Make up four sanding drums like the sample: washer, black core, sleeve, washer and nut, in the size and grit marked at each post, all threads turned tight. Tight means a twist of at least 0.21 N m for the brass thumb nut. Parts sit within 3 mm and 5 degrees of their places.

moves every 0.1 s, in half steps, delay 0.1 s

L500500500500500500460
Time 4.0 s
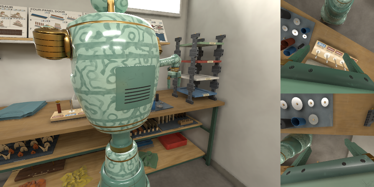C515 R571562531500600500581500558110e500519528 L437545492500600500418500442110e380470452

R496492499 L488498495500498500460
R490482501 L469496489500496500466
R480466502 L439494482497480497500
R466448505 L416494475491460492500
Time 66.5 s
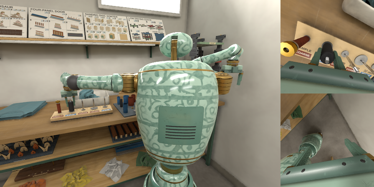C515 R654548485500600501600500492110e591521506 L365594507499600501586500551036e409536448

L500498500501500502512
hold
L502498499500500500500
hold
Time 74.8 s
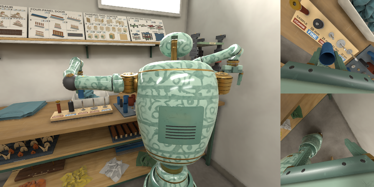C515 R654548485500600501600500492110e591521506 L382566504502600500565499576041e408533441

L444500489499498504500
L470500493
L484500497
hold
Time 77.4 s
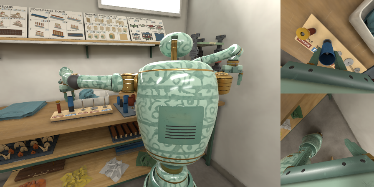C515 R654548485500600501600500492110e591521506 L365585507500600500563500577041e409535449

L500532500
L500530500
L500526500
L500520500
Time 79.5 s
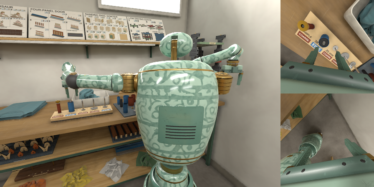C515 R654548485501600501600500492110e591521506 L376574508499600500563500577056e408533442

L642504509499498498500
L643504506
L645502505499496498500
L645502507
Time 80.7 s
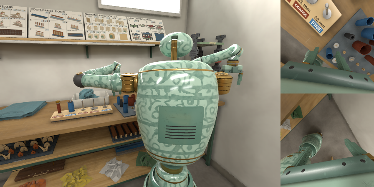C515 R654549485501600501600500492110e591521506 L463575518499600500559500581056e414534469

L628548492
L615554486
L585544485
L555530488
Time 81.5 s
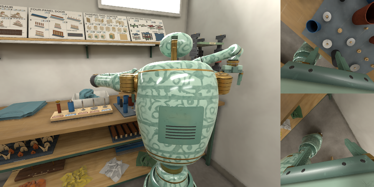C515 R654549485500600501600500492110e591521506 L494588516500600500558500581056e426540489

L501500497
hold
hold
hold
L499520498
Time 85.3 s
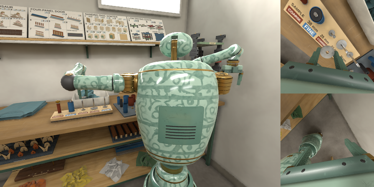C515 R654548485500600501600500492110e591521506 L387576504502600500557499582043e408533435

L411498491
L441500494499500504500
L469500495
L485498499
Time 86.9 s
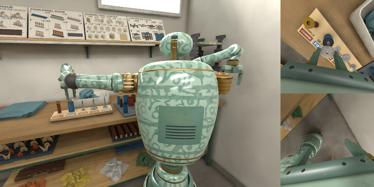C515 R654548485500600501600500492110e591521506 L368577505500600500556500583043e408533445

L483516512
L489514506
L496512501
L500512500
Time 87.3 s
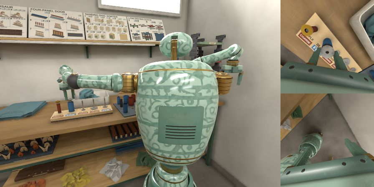C515 R654548485500600501600500492110e591521506 L366581507500600500556500583043e409534449

L502512499
L500510500
L499508498
L499506498
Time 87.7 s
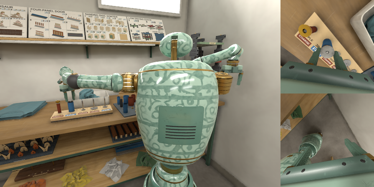C515 R654548485500600501600500492110e591521506 L366583507500600500556500583043e409534448

L501506497
L502506499
L500506500
hold
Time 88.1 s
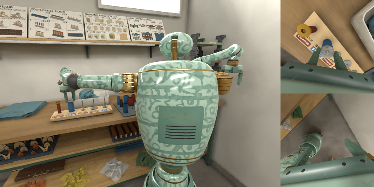C515 R654548485500600501600500492110e591521506 L366585507500600500556500583043e409534448

hold
hold
L501498497500500500512
hold
hold
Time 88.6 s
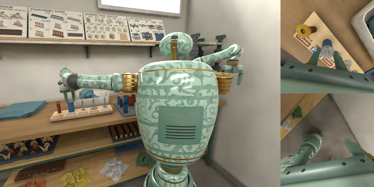C515 R654548485500600501600500492110e591521506 L366585507500600500556500583055e409534448

L500500500
L500488500
L500464500
L513448506500498500486
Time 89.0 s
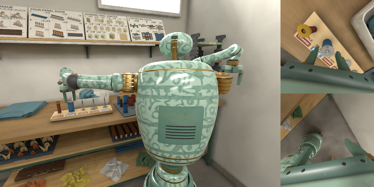C515 R654548485501600501600500492110e591521506 L366582507500600500556500583055e409534448

L535448518500496500500
L564464536500486500500
L595484553500472500500
L615500563500462500500
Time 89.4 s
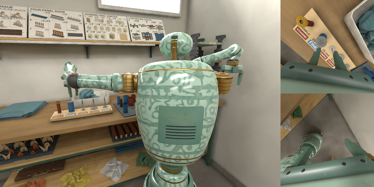C515 R654548485501600501600500492110e591521506 L378574514499600500547500588041e409534449

L623504567499456498500
L625504567499452498500
L625502569501452497500
L625500569502452499500e515506560
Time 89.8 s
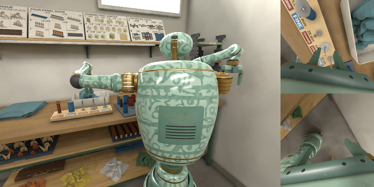C515 R654548485501600501600500492110e591521506 L403575528499600500516500599041e410535457

L625500567499452498500e522502568
L623498567499452498500
L623500567499454498500
L623500569502454499500
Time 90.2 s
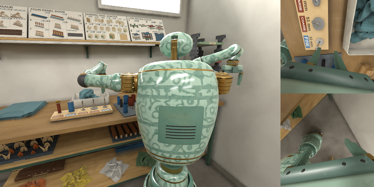C515 R654549485501600501600500492110e591521506 L429575543500600499481501598041e416537473

L623500567502452499500
L625500567502452499500e562504587
L625500567501452497500e570492585
L623498567502452499500e577486580
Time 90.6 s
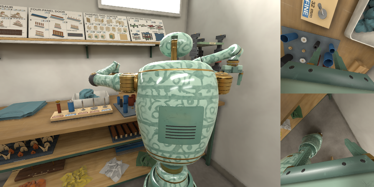C515 R654549485501600501600500492110e591521506 L455575557500600500449500586041e428537492

L623500567502452499500e589486580
L620510566502454499500e598498573
L618522567502454499500e605502565
L613538562502458499500e609508557
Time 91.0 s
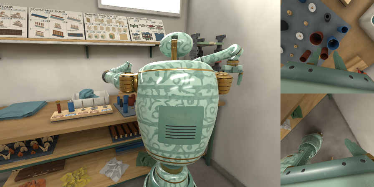C515 R654548485501600501600500492110e591521506 L480577572500600499423500564041e449536508

L605550558502468499500e614518547
L584550546502480499500
L559538531
L531522519
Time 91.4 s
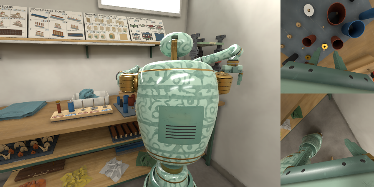C515 R655549485501600501600500492110e591521506 L498587581500600499414500550041e470539515

L514512510
L504504505
L501500502
hold
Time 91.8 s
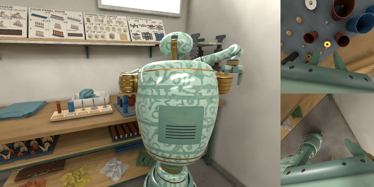C515 R654549485500600501600500492110e591521506 L500588583500600500414500551041e473539516

hold
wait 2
L500522500
L501548502
L501572502
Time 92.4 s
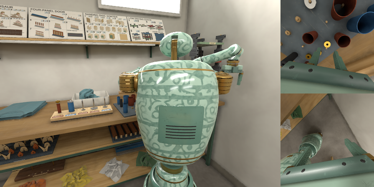C515 R655549485500600501600500492110e591521506 L500593583500600500414500551041e473542516

L500582500
L499572498
L499552498
L500530500
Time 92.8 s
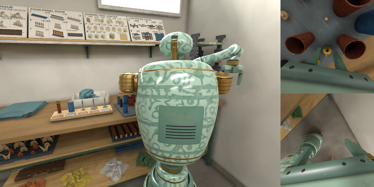C515 R654549485500600501600500492110e591521506 L500608583500600500414500551041e475550515

L500514500500500500481
L499504498
hold
hold
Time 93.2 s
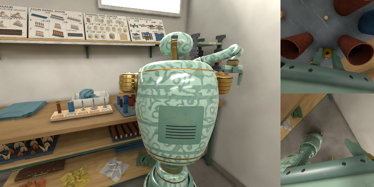C515 R655549485500600501600500492110e591521506 L500610583500600500414500551030e476550515

L499498498
L499480498500500500490
L500454500
L500414500
L497384497
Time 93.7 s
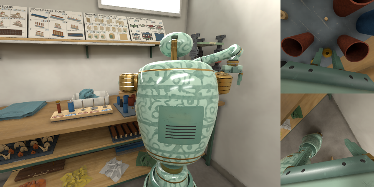C515 R654549485500600501600500492110e591521506 L500604584500600500414500551030e474546516

L482382489500498500500
L459400478500494500500
L424430460500488500500
L394452446497480499500
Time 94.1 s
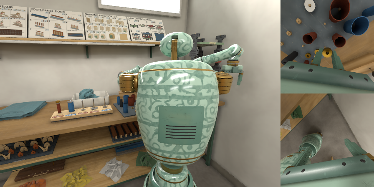C515 R655549485500600501600500492110e591521506 L494582581500600501412499548030e462536513

L378468437497476499500
L376476435497474499500
L376486435498474501500
L374494436498474501500
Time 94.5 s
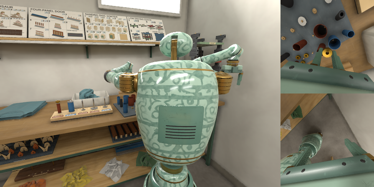C515 R654549485500600501600500492110e591521506 L470576568500600501406500533030e438535501

L373496434498474501500
L373498434499474498500
L374498436500474500500
L374500436498474501500
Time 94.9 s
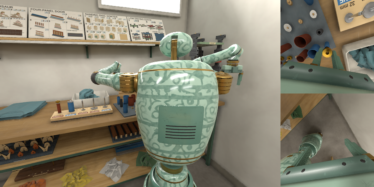C515 R654549485500600501600500492110e591521506 L444575555501600501401500515030e422536484

L376498435498474501500
L376498435500474500500
L376498435500474500500
L374500436498474501500
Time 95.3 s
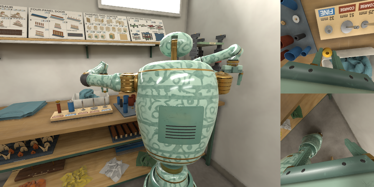C515 R654548485500600501600500492110e591521506 L418575541501600500400501496030e414535468

L376500437499474503500
L376498437501474502500
L376498435501474502500
L376498435500476500500
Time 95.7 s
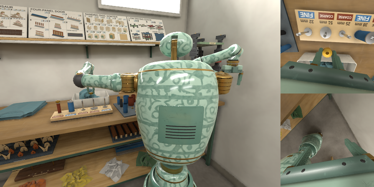C515 R654549485500600501600500492110e591521506 L392575528501600500403501478030e410534458

L382498440498480501500
L392498445499486503500
L419500459
L449500472
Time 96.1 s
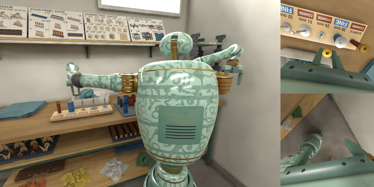C515 R654548485500600501600500492110e591521506 L369575516501600500406501465030e410534458

L475498487
L488498495
L496498499500500500500
hold
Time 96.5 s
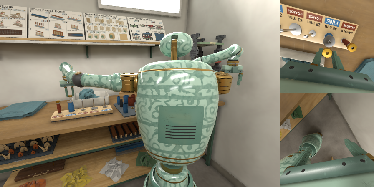C515 R654548485500600501600500492110e591521506 L363575513500600500406500465030e411534460

hold
hold
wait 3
L503500489
L507504477
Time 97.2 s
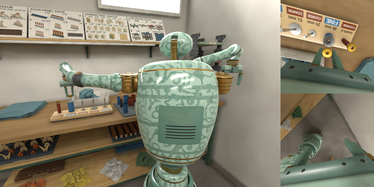C515 R654548485500600501600500492110e591521506 L363575513500600500406500465030e411534459

L509510470
L510514472
L507516483
L502514493
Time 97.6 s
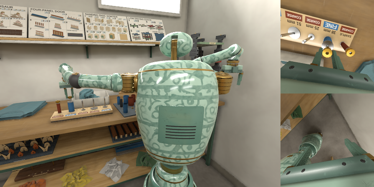C515 R654548485500600501600500492110e591521506 L365578508500600500406500465030e409534450

L499512498
L499512498
L499508498
L500506500
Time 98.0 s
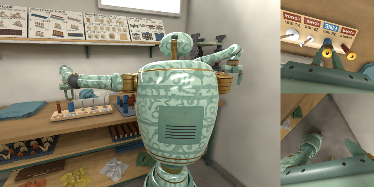C515 R654548485500600501600500492110e591521506 L365581507501600500406500465030e409534450

hold
hold
hold
L500500500501548502500
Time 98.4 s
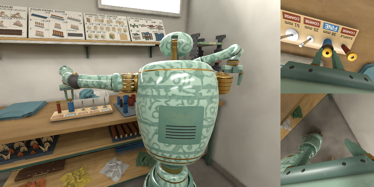C515 R654549485500600501600500492110e591521506 L365581507501600500406500465030e409534450

L500500500501596502500
L500500500500618500500
L500500500500618500500
L500500500500618500500
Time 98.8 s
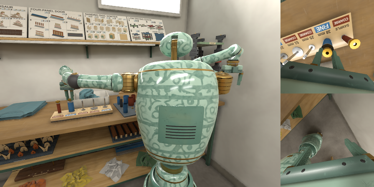C515 R655549485500600501600500492110e591521506 L366581507500600500408500539030e409534449

L500500500500620500500
L500500500500620500500
L500500500500620500500
L500500500500620500500
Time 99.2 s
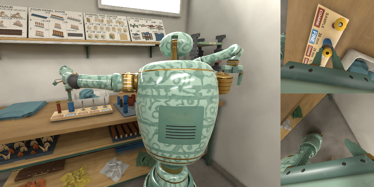C515 R655548485500600501600500492110e591521506 L366581507501600500470500595030e409534449

L500500500500620500500
L500500500500620500500
L500500500500620500500
L498500501500620500500
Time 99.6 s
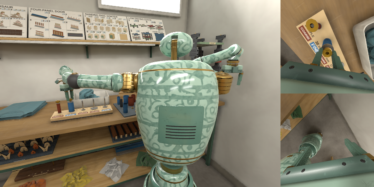C515 R654548485500600501600500492110e591521506 L366582507501600500553500585030e409534449

L498500501500620500500
L498500501500620500500
L498500501500620500500
L498500501500620500500
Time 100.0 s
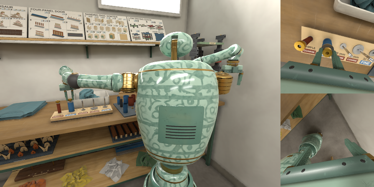C515 R654548485500600501600500492110e591521506 L366582507501600499599500514030e409534449

L498500501502620499500
L499500503502620499500
L501500502500620500500
L501500502500620500500
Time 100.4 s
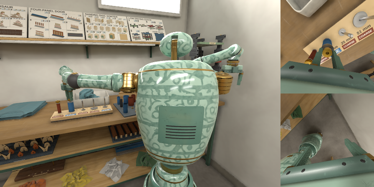C515 R654548485500600501600500492110e591521506 L365582507500600500575500434030e409533449

L501500502500620500500
L501500502500620500500
L501500502500612500500
L501500502500572500500
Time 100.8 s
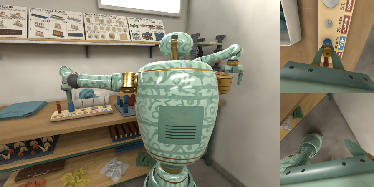C515 R654548485500600501600500492110e591521506 L365582507500600500501500400030e409533449

hold
L500500500
hold
L500500500500500500510
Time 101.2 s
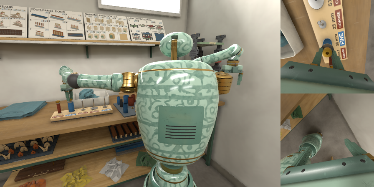C515 R654548485500600501600500492110e591521506 L365582507500600500488500401030e409533449

L500500500500500500508
hold
hold
L502498499500492500500
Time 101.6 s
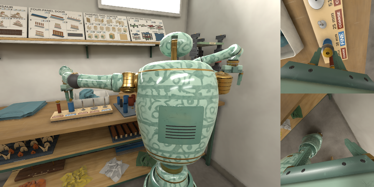C515 R654548485500600501600500492110e591521506 L365582507500600500488500401038e409533449

L502498499500454500500
L502496499500412500500
L501496497500390500500
L500498500500386500500
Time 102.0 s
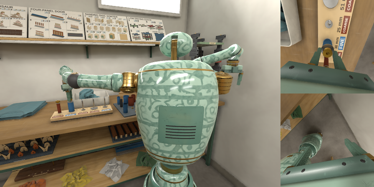C515 R654548485500600501600500492110e591521506 L366582507500600500539500408038e409533449

L500500500502386499500
L500500500502386499500
L499498498501386502500
L499498498501388502500
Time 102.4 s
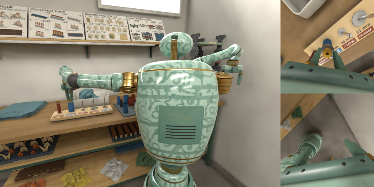C515 R654548485500600501600500492110e591521506 L365582507500600500594500466038e409533449

L499498498500386500500
L500500500500386500500
L502500499500386500500
L502500499500388500500
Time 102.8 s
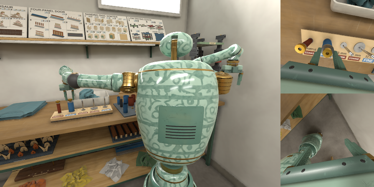C515 R654548485500600501600500492110e591521506 L365582507500600500589500546038e409533449

L499498498503386501500
L500498500501386502500
L499498498500386500500
L502500499500388500500
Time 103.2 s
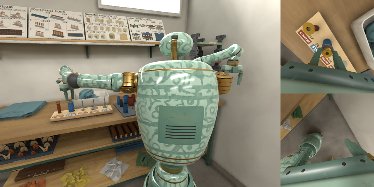C515 R654548485500600501600500492110e591521506 L365582507500600500526500596038e409533449

L500500500500388500500
L499498498500386500500
L501498497502386499500
L502500499500386500500
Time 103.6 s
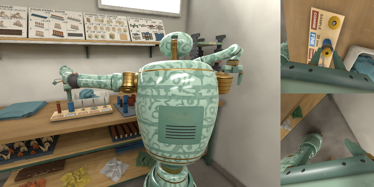C515 R654548485500600501600500492110e591521506 L365582507500600500447500585038e409533449

L500500500500386500500
L500500500500386500500
L499498498500386500500
L501498497500386500500
